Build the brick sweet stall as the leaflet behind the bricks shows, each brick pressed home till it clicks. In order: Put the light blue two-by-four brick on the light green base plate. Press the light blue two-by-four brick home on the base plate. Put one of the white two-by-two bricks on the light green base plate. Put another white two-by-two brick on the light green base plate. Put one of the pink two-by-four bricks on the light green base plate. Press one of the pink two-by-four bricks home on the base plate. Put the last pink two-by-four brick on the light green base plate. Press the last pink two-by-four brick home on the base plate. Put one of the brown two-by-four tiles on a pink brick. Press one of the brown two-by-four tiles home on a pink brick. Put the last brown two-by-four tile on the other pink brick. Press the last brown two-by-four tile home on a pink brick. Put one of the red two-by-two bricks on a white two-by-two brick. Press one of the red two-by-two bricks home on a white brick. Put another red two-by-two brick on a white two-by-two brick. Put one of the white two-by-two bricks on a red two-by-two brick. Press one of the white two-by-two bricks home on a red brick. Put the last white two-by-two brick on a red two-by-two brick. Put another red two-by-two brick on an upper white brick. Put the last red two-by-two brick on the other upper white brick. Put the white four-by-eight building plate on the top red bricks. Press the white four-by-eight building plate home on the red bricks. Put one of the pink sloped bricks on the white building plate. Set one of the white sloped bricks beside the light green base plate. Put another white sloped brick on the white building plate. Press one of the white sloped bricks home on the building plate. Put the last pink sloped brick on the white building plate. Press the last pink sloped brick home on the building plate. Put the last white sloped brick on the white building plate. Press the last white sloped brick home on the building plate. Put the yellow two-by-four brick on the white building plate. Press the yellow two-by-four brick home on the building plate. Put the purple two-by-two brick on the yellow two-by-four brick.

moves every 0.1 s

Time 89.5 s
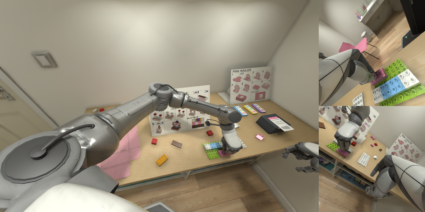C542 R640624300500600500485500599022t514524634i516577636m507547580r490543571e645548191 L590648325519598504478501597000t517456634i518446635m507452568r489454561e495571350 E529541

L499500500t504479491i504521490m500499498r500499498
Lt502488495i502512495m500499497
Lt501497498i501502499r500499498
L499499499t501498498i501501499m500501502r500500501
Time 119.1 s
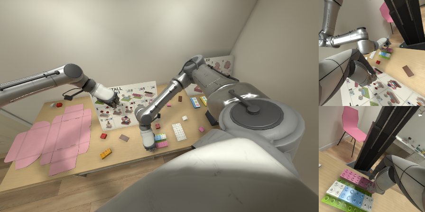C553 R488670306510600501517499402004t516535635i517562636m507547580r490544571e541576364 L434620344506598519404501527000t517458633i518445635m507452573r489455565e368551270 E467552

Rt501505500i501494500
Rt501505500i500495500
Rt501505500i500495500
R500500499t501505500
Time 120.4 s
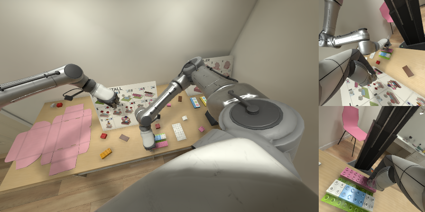C553 R487673307510600502517501402000t517544634i518557636m507547576r490544567e540578364 L434621345506598519404501527000t517458633i518445635m507452573r489455565e368551271 E467552

hold
R502506498
R501499499
R501498499
Rt501509498
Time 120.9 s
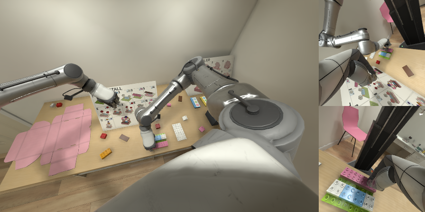C553 R488672306510600501517500402000t517543634i519554635m507547576r490544567e541577364 L434620345506598519404501527000t517458633i518445635m507452573r489455565e368551270 E467552

R501498498t501510497i501491497
Rt501511496i501489496m500500499r500501499
Rt501511496i501490496
Rt501511496i501489496
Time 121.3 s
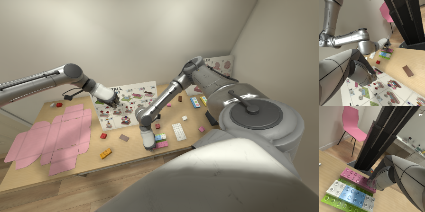C553 R488672306510600501517499402000t517543634i518554635m507548575r490544566e541577364 L434620344506598519404501527000t517458633i518445635m507452573r489455565e368550271 E467552

R500500499t501508498i501495498
R500501499t500505499i500499500
Rt501503499i500501500m500500502r500499502
Ri500501500m500500503r500499503
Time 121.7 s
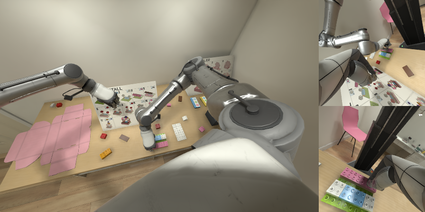C553 R488672306510600501517499402000t517542635i518554635m507547575r490544567e541578364 L434620344506598519404501527000t517458633i518445635m507452573r489455565e368551270 E467552

Rt501504499i501499500
Ri501500500m500500502
Rt501504499
Rt501506498i500497499m500500499r500500499
Rt501503499i499500500m500500499
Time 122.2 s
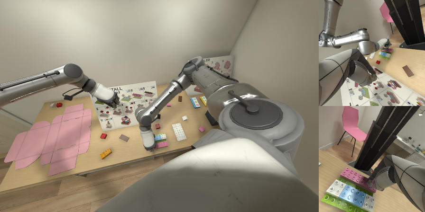C553 R488672306510600501517499402000t517542635i519554635m507547577r490544569e541578364 L434620344506598519404501527000t517458633i518445635m507452573r489455565e368551270 E467552

Rr499500500
Rt501505498i500498499
Rm500500499r500500499 Lt500499500i501500500
Ri501496498m500500498r500501498 Lt498511503i499485504m500500502r500500501
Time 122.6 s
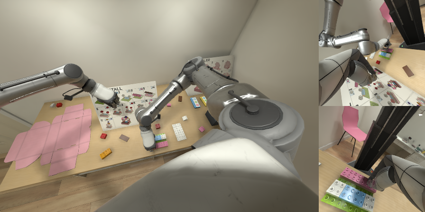C553 R488672306510600501517499402000t517543634i518556636m507547577r489544568e541578364 L434620344506598519404501527000t517458633i519444635m507452573r489455565e368551270 E467552

Ri501496499m500500497r500501497 Lt495526504i498470504m500501504r500500502
Lt493544501i498449499m500501506r500501504
Lt494539498i499461497m500500505r500501505
Lt496526496r500501505
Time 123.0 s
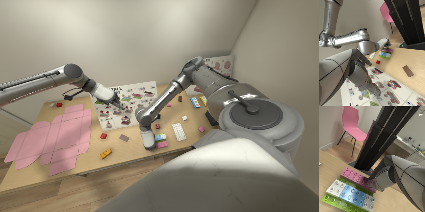C553 R488672306510600501517499402000t517543634i518556636m507547574r489545566e541578364 L434620344506598519404501527060t510501635i516395636m507453579r489457570e368551270 E467552

Lt498514497i500488497r500500503
hold
hold
hold
R500498499 L500500498t501496501i500502501
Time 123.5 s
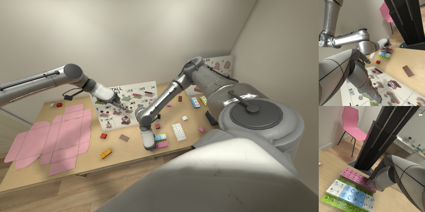C553 R488672306510600501517499402000t517543634i518556636m507547574r489545566e541578364 L434620344506598519404501527073t509510633i516389635m507453580r489456572e368551270 E467552

R500490499i501497499 L501503497500497500500t501493501i500506501
R502482500 L501507495499493500500t502490501i500509501
R510478503 L501512493499489500500t502490500i500510500
R521478508 L501516492498487500500t502490500i500510500
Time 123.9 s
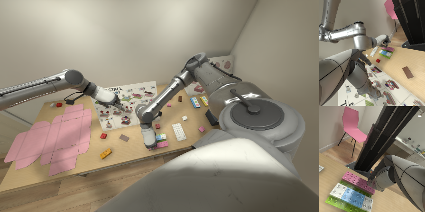C553 R490666307509600501518499402000t517543634i519556636m507547574r489545566e543574365 L434624343504598518401501516056t511499634i517400636m507453580r489456572e367551269 E467552

R535481514 L502520490498484500500t502490497i500510496
R545484518e542474501 L503522489498482500500t502490494i499510493e494502492
R550485520 L503523488498481500500t503490491i500510490
R550484521 L502523489498480500500t502490490i500510491
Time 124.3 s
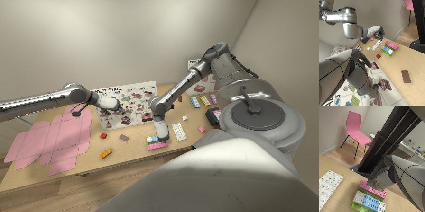C553 R508658315509600501517499402000t517543634i519556636m507547574r489545566e561563365 L435634339499599514400501490035t513485627i516414627m507453580r489456572e364551265 E467552

R550485521 L501523489498480499500t501492496i500501500
R551485520t501503499 L501524488498480499500t500492500i501508500m500500498r500500498
R549485519 L501524488498481499500t499502500i500501498m500500501r500500499
R546486519e537474484 L502524488498481498500t500501498
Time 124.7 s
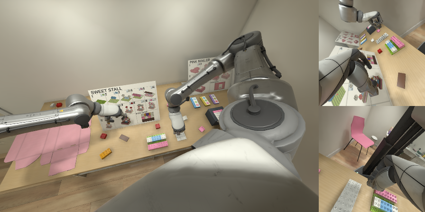C553 R529652324509600501517499402000t517543634i519556636m507547574r489545566e582551359 L435644335497599510407501463027t514480624i517420625m507453579r489456570e362554262 E467552

R540488516e529476485 L502523488498481498500t500501498i500499498r500500501
R534490514 L501524487498480498500t500498499i500501500
R526491510 L500524489499480498500t500496501i501507499m500500499r500500499
R519493507 L500525489499480498500t500489499i502514496m500500496r500500497
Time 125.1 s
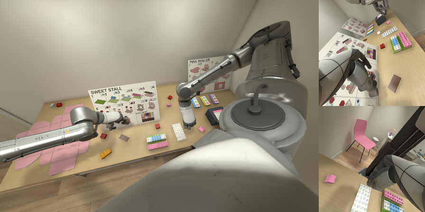C553 R542648330509600501517499402000t517543634i519556636m507547574r489545566e593542353 L435654330498600506421502439024t515478623i517423623m507453580r489456571e360572253 E467552

R510496504 L501524489499480498500t500500499i500499500m499500500r500500501
R504499501 L501524489499480498500t500502499m500500501r500500502
L501523489499481498500m500500502r500500502
L501523489499482498500
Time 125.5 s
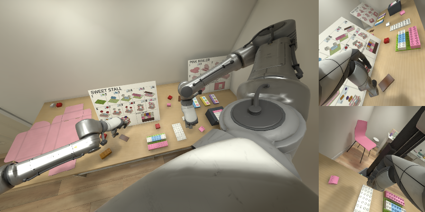C553 R544648330509600501517499402000t517543634i519556636m507547574r489545566e595541352 L436663326500600503441502419025t515478622i517421623m507453580r489456572e363592242 E467552

L500520490500484499500
L500517492500486499500
Ri500497499 L501513494500489499500
L500510495500492499500
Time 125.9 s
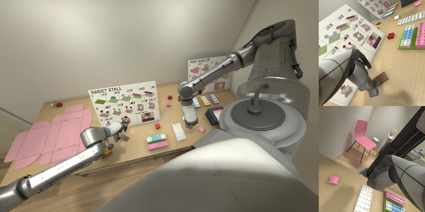C553 R543648331510600501517499402000t517543634i519556636m507547574r489545566e595541352 L436670324501600502456502410025t515478622i517420624m507453580r489456571e368605234 E467552

L500505496
L500501498
hold
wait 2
L500505499
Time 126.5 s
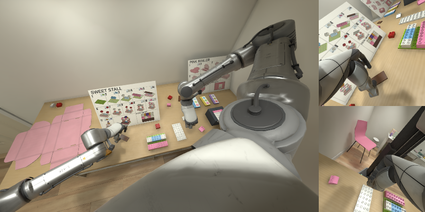C553 R543648331510600501517499402000t517543634i519556636m507547574r489545566e595541352 L436671323501600502459503409025t515478622i517420624m507453580r489456571e369607232 E467552

L501512499
L501518498
L500520499501499501500
L500517499
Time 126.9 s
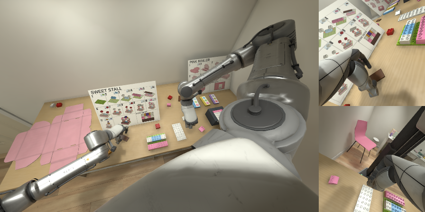C553 R543648331510600501517499402000t517543634i519556636m507547574r489545566e595541352 L436678323501600502459503409025t515478622i517420624m507453580r489456571e372611231 E467552

L501513499
L500508499
L499505498
hold
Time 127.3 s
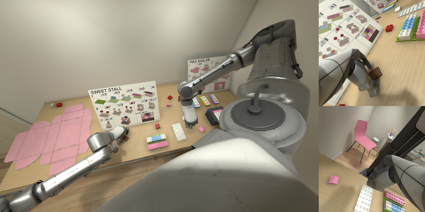C553 R543648331510600501517499402000t517543634i519556636m507547574r489545566e595541352 L437682323501600503459503409025t515478622i517420624m507453580r489456571e374613230 E467552

L500500499
Lt500498500i500502500
Ri500498499 Lt501495500i501505500
Lt501495500
Lt501495500i501505500
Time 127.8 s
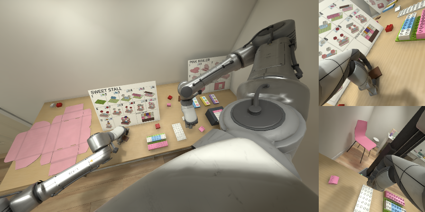C553 R543648331510600501517499402000t517543634i519556636m507547574r489545566e595541352 L437682323501600503459503409020t516475622i518424624m507453580r489456571e374613230 E467552

Lt501496500i500505500
Lt501496500i500505500
Lt501496500i500505500
Lt500499500i500501500
Lt500497499i501503498m500500499r500500499
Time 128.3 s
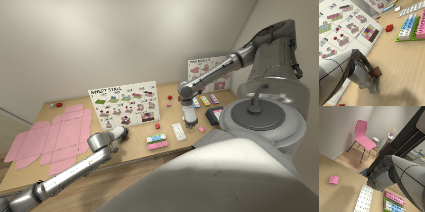C553 R543648331510600501517499402000t517544634i519557636m507547574r489545566e595541352 L437682323501600503459503409014t516471622i518429624m507453580r489456571e374613230 E467552

Lt500496499i501504498m500500497r500500497
Lt500495499i501505498m500500496
Lt500495499r500500497
Lt500495499m500500497r500500497
Lt500495499m500500497r500500497
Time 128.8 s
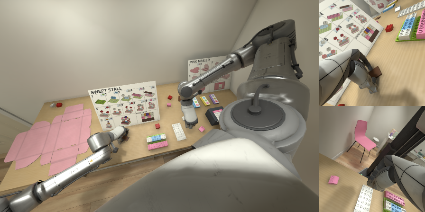C553 R543648331510600501517499402000t517544634i519557636m507547574r489545566e595541352 L437682323501600503459503409013t516471622i518429623m507453576r489456567e374613230 E467552

Ri501497499 Lt500495499m500500497r500499498
hold
hold
Ri500497499 L500491498
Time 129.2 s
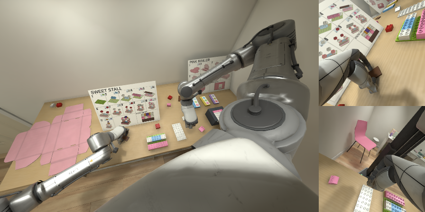C553 R543648331510600501517499402000t517544634i519556636m507547574r489545566e595541352 L437682323501600503459503409013t516471622i518429623m507453573r489455565e374613230 E467552

L500481498
L503469498500499500500t500495499i500505499r500500499e490486506
L509464497500497500500t501494498i501506498m500499499r500499498e493488507
L524468492500492500500t501493498i501507498m500499498r500499497e508506505
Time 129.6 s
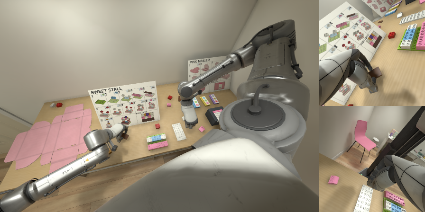C553 R543648331510600501517499402000t517544634i519556636m507547574r489545566e595541352 L439670322501600503462503407013t516470622i518429623m507452572r489455564e371610232 E467552

L540478487500486500500t501492498i501508498m500500497e525527503
L550489483500482500500t501492498i501508497m500500497r500499497
L553496483500481500500
L553499482500480500500
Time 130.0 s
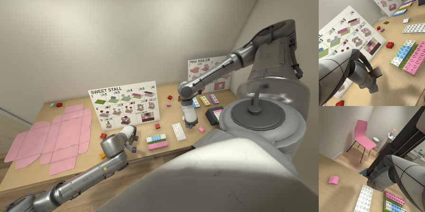C553 R543648331510600501517499402000t517544634i519556636m507547574r489545566e595541352 L459666316500600503486503401013t516470622i518429624m507452569r489454561e385623232 E467552

L553499482500480500500e561537504
L552500483500481500500t501492498m500499499e562531505
L550501484500482500500e562526504
L543504486500485500500
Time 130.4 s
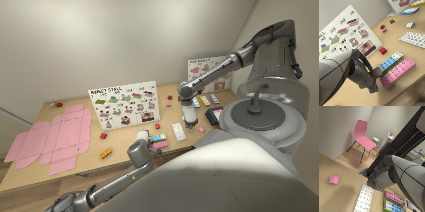C553 R543648331510600501517499402000t517544634i519556636m507547574r489545566e594541352 L479666310500600503513503401014t516470622i518430624m507451568r489454561e410637233 E467552

L534508488500488500500
L520514492500493501500
L508516496
L501511498500499500500
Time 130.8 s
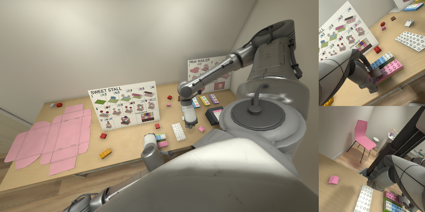C553 R543648331510600501517499402000t517544634i519556636m507547574r489545566e594541352 L486672308499600503522503402014t516470622i518430624m507451568r489454561e422641231 E467552

hold
L500500499
hold
hold
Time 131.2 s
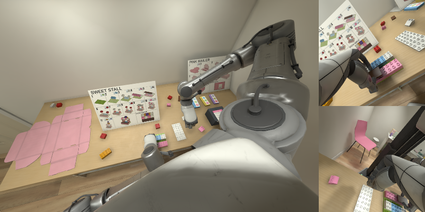C553 R543648331510600501517499402000t517544634i519556636m507547574r489545566e594541352 L487672307499600503522503403014t516470622i518430624m507451568r489454561e422641231 E467552

hold
L499500499502501495500
L499501499503501491500
L498504498502501492500e488499492
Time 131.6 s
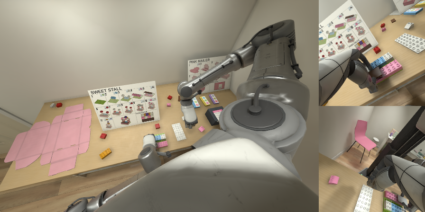C553 R543648331510600501517499402000t517544634i519556636m507547574r489545566e594541352 L487673308507600505522503402014t516470622i518430624m507451568r489454561e420641228 E467552

L499505498
L500505499
hold
L500500499
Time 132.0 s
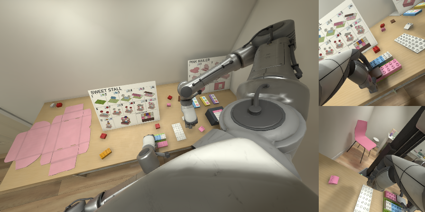C553 R543648331510600501517499402000t517544634i519556636m507547574r489545566e594541352 L487674308509599505521503402014t516470622i518430624m507451568r489454561e418641227 E467552

L498500499
L498500498
L499499497
L502499497
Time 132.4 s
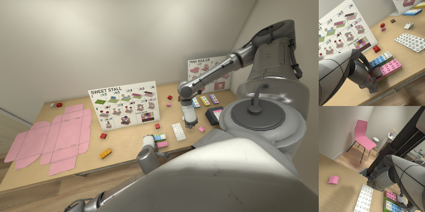C553 R543648331510600501517499402000t517544634i519556636m507547574r489545566e594541352 L486674307509599505521503402014t516470622i518430624m507451568r489454561e418641227 E467552

L503499498
L503499500
L501500502
L498500502
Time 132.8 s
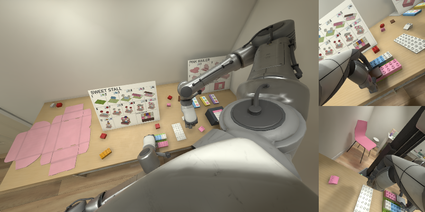C553 R543648331510600501517499402000t517544634i519556636m507547574r489545566e594541352 L487675308509599505521503402014t516470622i518430624m507451568r489454561e419641227 E467552

L496500501
L495500498
L497500496
L500500495
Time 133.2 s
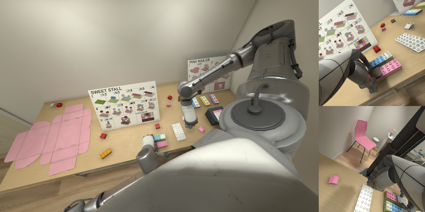C553 R543648331510600501517499402000t517544634i519556636m507547574r489545566e594541352 L486675308509599505521503402014t516470622i518430624m507451568r489454561e418641227 E467552

L502500495
L502500498
L501500501
L501501501
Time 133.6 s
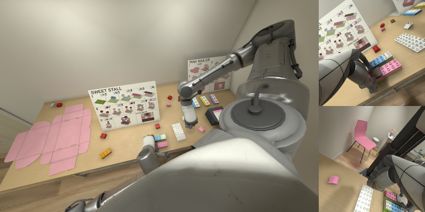C553 R543648331510600501517499402000t517544634i519556636m507547574r489545566e594541352 L487675308509599505521503402014t516470622i518430624m507451568r489454561e419641227 E467552

Lt500494498i501506498
L500501499t500498499i500502499
Lt500501500i500499500
L500501499
Lt500501500i500498500
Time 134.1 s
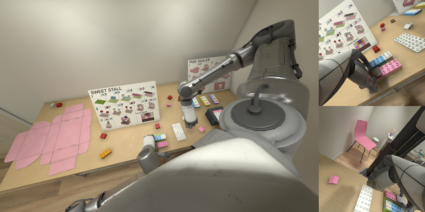C553 R543648331510600501517499402000t517544634i519556636m507547574r489545566e594541352 L487675308509599505521503402015t516471622i518429623m507451568r489454561e419641227 E467552

Lt500502500
Lt499504500i499496500
Lt499505500i499495500
Lt499503500m500501502r500501502
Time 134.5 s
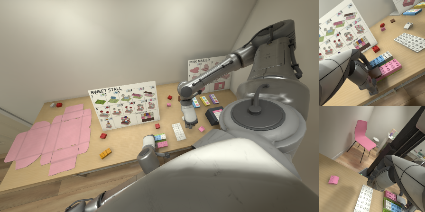C553 R543648331510600501517499402000t517544634i519556636m507547574r489545566e594541352 L487675308509599505521503402021t515475622i517424623m507451568r489454561e419641227 E467552

Lt500501500m500501506r500501505
Lr500503507
L500496499m500500507r500502507
L499493499500500501500m500500506r500501505
